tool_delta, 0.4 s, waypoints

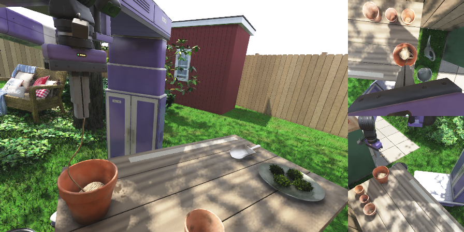R -210 126 370, 0 100 0, -65 0 -76, 1. Camera 415, 3 30 96, 100 -9 0

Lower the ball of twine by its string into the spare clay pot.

R500500507500500500499
